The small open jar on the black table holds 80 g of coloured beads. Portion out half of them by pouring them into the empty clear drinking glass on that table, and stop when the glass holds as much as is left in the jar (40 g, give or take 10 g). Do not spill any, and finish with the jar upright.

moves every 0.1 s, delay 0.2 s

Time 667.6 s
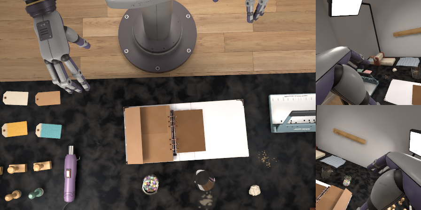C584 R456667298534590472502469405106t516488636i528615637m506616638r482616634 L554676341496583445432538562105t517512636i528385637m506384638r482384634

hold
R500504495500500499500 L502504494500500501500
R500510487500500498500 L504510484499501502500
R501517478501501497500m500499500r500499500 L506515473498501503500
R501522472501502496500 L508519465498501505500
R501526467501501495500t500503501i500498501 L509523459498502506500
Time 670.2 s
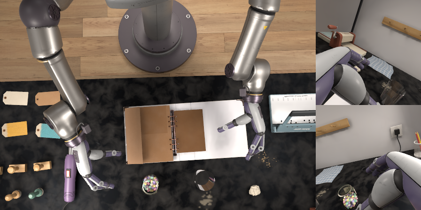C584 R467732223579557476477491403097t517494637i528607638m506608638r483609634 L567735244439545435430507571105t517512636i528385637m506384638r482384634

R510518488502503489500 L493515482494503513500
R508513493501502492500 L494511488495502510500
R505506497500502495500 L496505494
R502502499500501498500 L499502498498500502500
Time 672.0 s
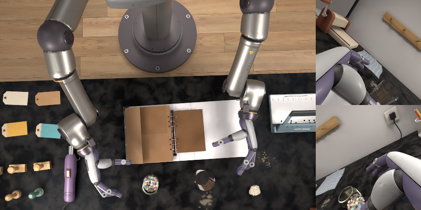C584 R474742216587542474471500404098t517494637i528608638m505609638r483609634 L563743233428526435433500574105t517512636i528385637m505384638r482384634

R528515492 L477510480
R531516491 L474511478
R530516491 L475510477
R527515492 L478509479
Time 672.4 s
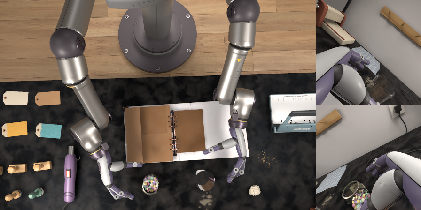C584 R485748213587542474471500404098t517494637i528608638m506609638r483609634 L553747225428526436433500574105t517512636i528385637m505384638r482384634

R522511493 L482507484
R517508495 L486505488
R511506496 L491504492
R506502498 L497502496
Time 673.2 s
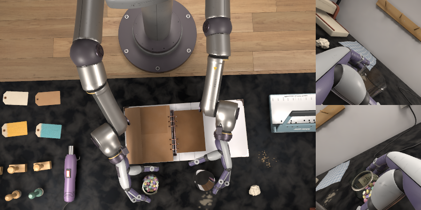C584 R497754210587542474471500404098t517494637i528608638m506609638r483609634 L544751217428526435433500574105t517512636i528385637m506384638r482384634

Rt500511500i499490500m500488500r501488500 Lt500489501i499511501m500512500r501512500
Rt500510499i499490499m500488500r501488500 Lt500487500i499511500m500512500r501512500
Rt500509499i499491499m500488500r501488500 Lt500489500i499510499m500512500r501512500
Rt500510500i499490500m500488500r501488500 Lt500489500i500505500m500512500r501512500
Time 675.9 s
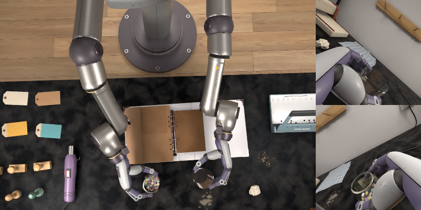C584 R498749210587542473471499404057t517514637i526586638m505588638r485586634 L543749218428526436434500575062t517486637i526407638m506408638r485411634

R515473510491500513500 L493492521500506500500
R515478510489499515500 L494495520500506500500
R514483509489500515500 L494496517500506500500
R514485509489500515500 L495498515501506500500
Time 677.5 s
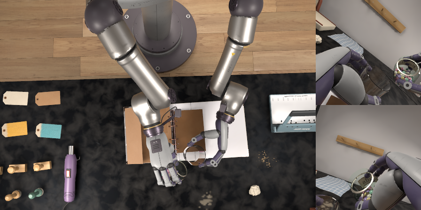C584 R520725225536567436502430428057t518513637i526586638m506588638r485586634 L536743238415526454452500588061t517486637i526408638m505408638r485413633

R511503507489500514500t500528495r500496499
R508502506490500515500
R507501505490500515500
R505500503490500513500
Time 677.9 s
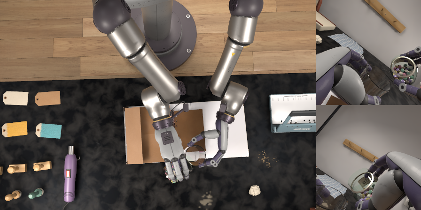C584 R524725228522562425519422440057t518513637i526586638m505588638r485585634 L536743238415526454452500588061t517486637i526408638m505408638r485413633

R505500503491499512500
R504500504492499511500
R504499504492500510500
R504499503493500509500
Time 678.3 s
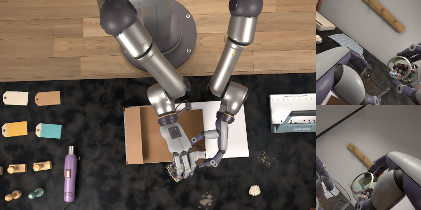C584 R525725229511554417535419452057t518513637i526586638m505588638r485585634 L536743238415526454452500588061t517486637i526408638m505408638r485413633

R504500502494500509500
R503500502495500508500
R503499502495500506500
R502498502496500504500
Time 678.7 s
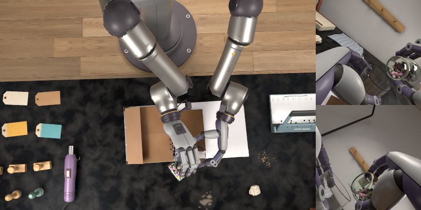C584 R527725230503546411546421460057t518513637i526586638m506588638r485585634 L536743238415526454452500588061t517486637i526408638m506408638r485413633

R502499501497500503500
hold
R500500500500500501500
hold
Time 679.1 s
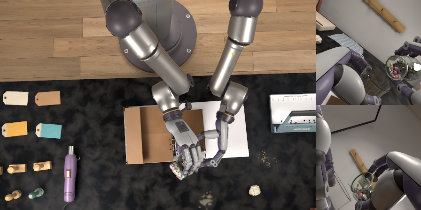C584 R528724231501542409550421464057t518513637i526586638m506588638r485585634 L536743238415526454452500588061t517486637i526408638m505408638r485413633

hold
hold
hold
hold
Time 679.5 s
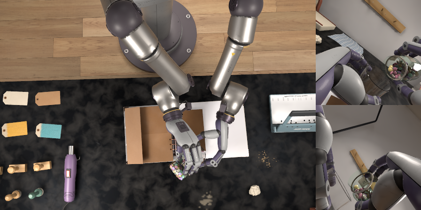C584 R528724231501542409551422464057t518513637i526586638m506588638r485585634 L536743238415526454452500588061t517486637i526408638m506408638r485413633

hold
R503496500498500503500
R506493500495500507500
R506493501492500510500
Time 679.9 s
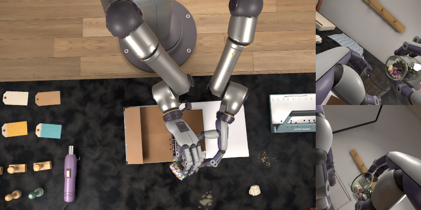C584 R528724231500542409551422464057t518513637i526586638m506588638r485585634 L536743238415526454452500588061t517486637i526408638m505408638r485413633

R504496501491500512500
R503498502490500513500
R503498502490500514500 Lt502475496i500514499m500510498r499501501
R503498502490500514500
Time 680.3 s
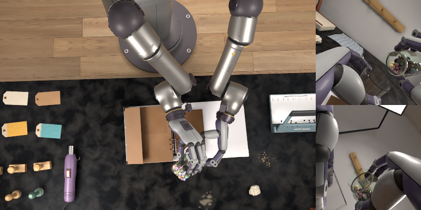C584 R530721231495530405563427473057t518513637i526586638m505588638r485585634 L536743238415526454452500588061t517486637i526408638m506408638r485413633

R503499502491500512500
R500500500498500502500
R498500499506500492500
R497500498510500487500
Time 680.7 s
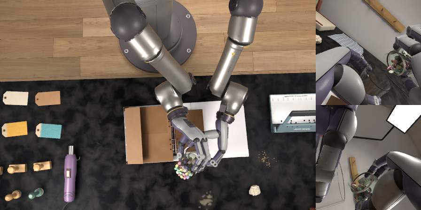C584 R531720232490516402575437482057t518513637i526586638m506588638r485585634 L536743238415526454452500588061t517486637i526408638m505408638r485413634

R498501498510500486500
R497501498510500486500 Li500514499r499502500
R497501499510500487500
R498501499508500489500 Li500514499r499501500
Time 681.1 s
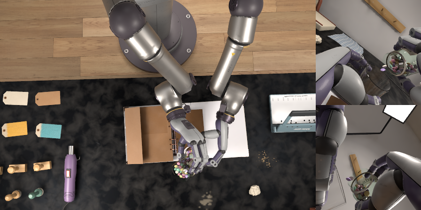C584 R530721231495531405562427473057t518513637i526586638m506588638r485585634 L536743238415526454452500588061t517486637i526408638m506408638r485413634

R499501499506500492500
hold
Li500514499r499501500
R500500500500500500500 Li500514499r499501500
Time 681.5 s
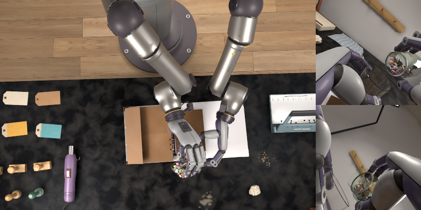C584 R529722231500542409551422464057t518513637i526586638m506588638r485585634 L536743238415526454452500588061t517486637i526408638m505408638r485413634

Li500514499r499501500
Li500514499r499501500
Lt503475496i500514499r499501500
Li500514499r499501500
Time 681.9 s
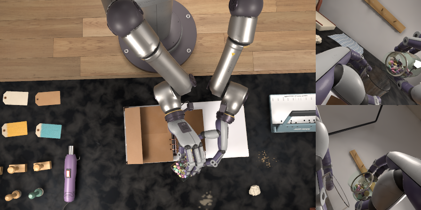C584 R529723231500542409551422464057t518513637i526586638m505588638r485585634 L536743238415526454452500588061t517486637i526408638m506408638r485413634

Li500514499r499501500
Li500514499r499501500
Li500514499r499501500
R500499501498500502500 Li500514499r499501500
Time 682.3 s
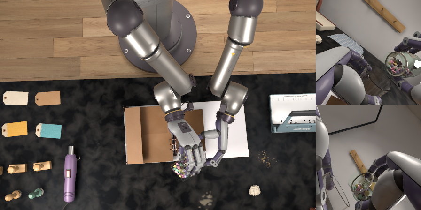C584 R529723231500542409551422464057t518513637i526586638m506588638r485585634 L536743238415526454452500588061t517486637i526408638m506408638r485413634

R501499501496500505500 Lt502475496i500514499r499501500
R502499501494500509500 Li500514499r499501500
R502498502492500512500 Li500514499r499501500
R503498502491500512500 Li500514499r499501500
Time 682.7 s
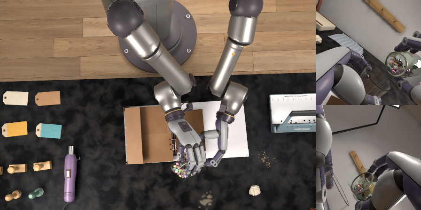C584 R529722231497537407557424468057t518513637i526586638m505588638r485585634 L536743238415526454452500588061t517486637i526408638m506408638r485413634

R503498502491500512500 Li500514499r499501500
R502498502491500512500 Li500514499r499501500
R502498502491499512500 Li500514499r499501500
R503499502491499512500 Li500514499r499501500
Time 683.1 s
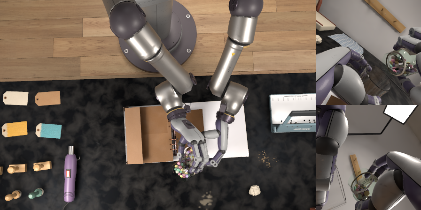C584 R530720232492523403570432478057t518513637i526586638m505588638r485585634 L536743238415526454452500588061t517486637i526408638m506408638r485413634

R503499502492500511500 Li500514499r499501500
R500500500498500502500 Li500514499r499501500
R498500498505500492500 Li500514499r499501500
R497500497509500488500 Li500514499r499501500
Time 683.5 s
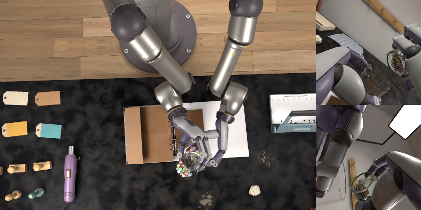C584 R531720232490513401578439485057t518513637i526586638m505588638r485585634 L536743238415526454452500588061t517486637i526408638m506408638r485413634

R497500498509500488500 Li500514499r499501500
R497501499509500488500 Li500514499r499501500
R498501499509500488500 Li500514499r498501500
R498501499509500488500 Li500514499r498501500
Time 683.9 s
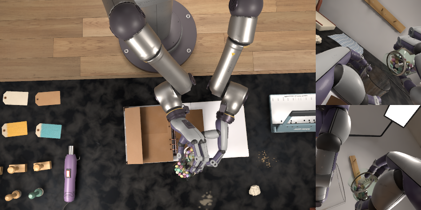C584 R530721231494527404566429476057t518513637i526586638m506588638r485585634 L536743238415526454452500588061t517486637i526408638m505408638r485413634

R498501498509500488500 Li500514499r498501500
R498501499507500490500 Li500514499r498501500
R499501500505501494500 Li500514499r498501500
R499500500503501497500 Li500514499r498501500
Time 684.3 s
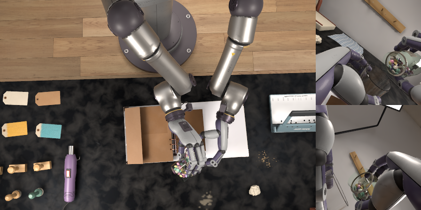C584 R529722231500540408553422466057t518513637i526586638m506588638r485585634 L536743238415526454452500588061t517486637i526408638m505408638r485413634

R500499500501500499500 Li500514499r498501500
Li500514499r498501500
R500500500 Li500514499r498501499
Li501514499r498501499
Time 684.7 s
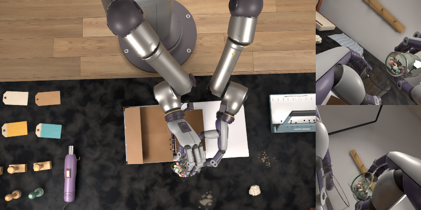C584 R529723231500542409551422464057t518513637i526586638m505588638r485585634 L536743238415526454452500588061t517486637i526408638m505408638r485413634

Li501514499r498502500
Li501514499r498501500
Li501514499r498501500
Li501514499m500511497r498501500
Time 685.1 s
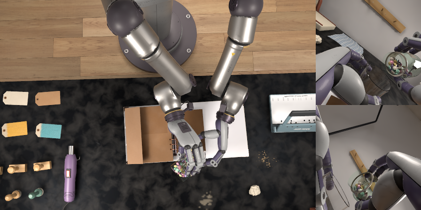C584 R529723231500542409551422464057t518513637i526586638m506588638r485585634 L536743238415526454452500588061t517486637i526408638m505408638r485413634

Li501514499r498501500
R500499500499500501500 Li501514500r498501500
R501499501497500504500 Li501513499r498501500
R502499501494500508500 Li501513499m500510498r498501500
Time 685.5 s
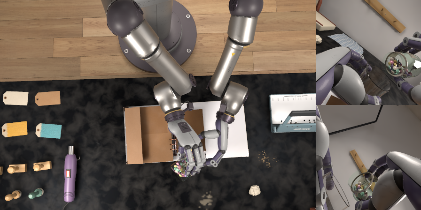C584 R529722231500541409551422465057t518513637i526586638m506588638r485585634 L536743238415526454452500588061t517486637i526408638m506409638r485413634

R502498502492500511500 Li501513499r498501500
R502497502491500512500 Li501513499r498501500
R503498502490500513500 Li501513499r498501500
R503499502490500513500 Li501513499r498501500
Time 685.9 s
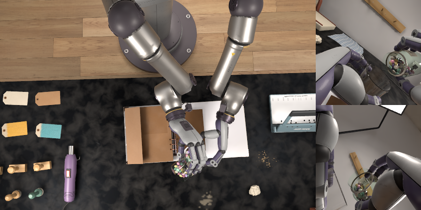C584 R530721231494529404564428474057t518513637i526586638m505588638r485585634 L536743238415526454452500588061t517486637i526408638m506409638r485413634

R502498502491500513500 Li501513499r498501500
R503499502491500513500 Li501513499r498501500
R504500502490499513500 Li501513499r498501500
Li501513499r498501500
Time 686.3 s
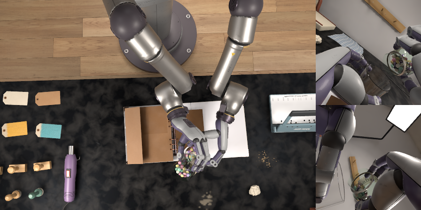C584 R531720232490515402576437483057t518513637i526586638m506588638r485585634 L536743238415526454452500588061t517486637i526408638m506409638r485413634

R498499499503500496500 Li501513499r498501500
R496499498508500489500 Li501513499r498501500
R497499498510500487500 Li501513499r498501500
R497501498510500487500 Li501513499r498501500
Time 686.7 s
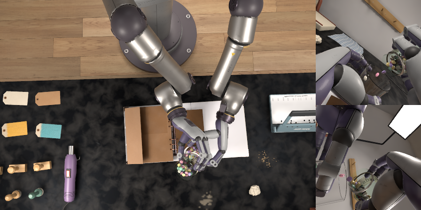C584 R531720232491516402575437483057t518513637i526586638m505588638r485585634 L536743238415526454452500588061t517486637i526408638m506409638r485413634

R498501498510500487500 Li501513499r498501500
R498502498509500487500 Li501513499r498501500
R498501499509501487500 Li501513499r498501500
R497501499509501489500 Li501513499r498501500
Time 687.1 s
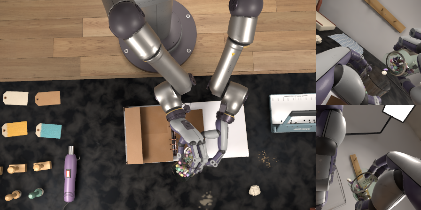C584 R530721231496532405562426473057t518513637i526586638m505588638r485585634 L536743238415526454452500588061t517486637i526408638m505409638r485413634

R498500499506500491500 Li501513499r498501500
R499501500504500494500 Li501513499r498501500
Li501513499r498501500
Li501513499r498501500
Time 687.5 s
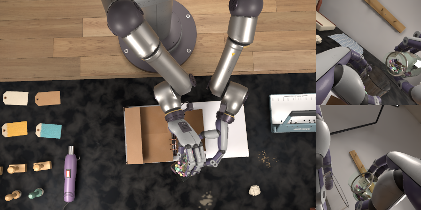C584 R529723231500541409551422464057t518513637i526586638m505588638r485585634 L536743238415526454452500588061t517486637i526408638m506409638r485413634

Li501513499r498501500
Li501513499r498501500
Li501513499r498501500
Li501513499r498501500
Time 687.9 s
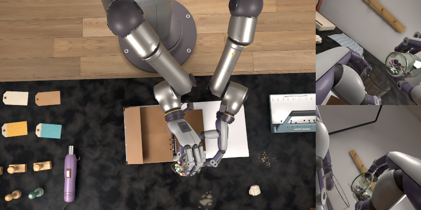C584 R529723231500542409551422464057t518513637i526586638m506588638r485585634 L536743238415526454452500588061t517486637i526408638m506409638r485413634

Li501513499r498501500
Li501513499r498501500
R499500499502500498500 Li501513499r498501500
R497501497505500494500 Li501513499r498501500
R495500496507500490500 Li501513499r498501500
R494500496509500487500 Li501513499r498501500
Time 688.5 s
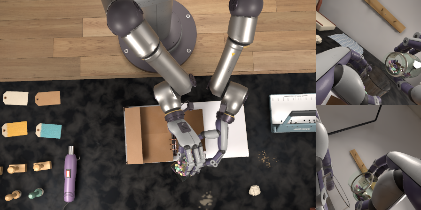C584 R529723230502545411547421461057t518513637i526586638m505588638r485585634 L536743238415526454452500588061t517486637i526408638m505409638r485413634

R494499496510500486500 Li501513499r498501500
R494500496511500486500 Li501513499r498501500
R494499496511500485500 Li501513499r498501500
R495498497510500485500 Li501513499r498501500
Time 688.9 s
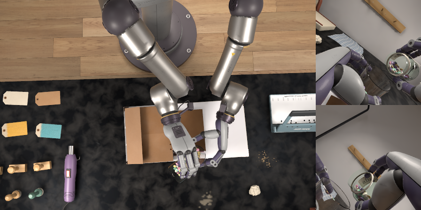C584 R527724229512556418531420449057t518513637i526586638m506588638r485585634 L536743238415526454452500588061t517486637i526408638m506409638r485413634

R495498497510500486500 Li501513499r498501500
R492497494511500486500 Li501513499r498501500
R489497492511500486500 Li501513499r498501500
R488498492510500486500 Li501513499r498501500
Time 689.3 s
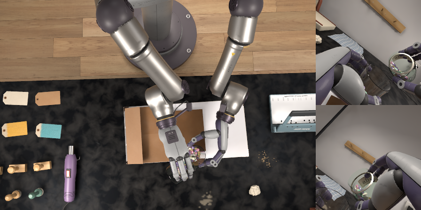C584 R524723227528565430512425435057t518513637i526586638m505588638r485585634 L536743238415526454452500588061t517486637i526408638m506409638r485413634

R488500492510500486500 Li501513499r498501500
R486501492510500486500 Li501513499r497501500
R486503492511500486500 L500499499500499500500i501513499r497501500
R486505491511501486500 Li501513499r497501500
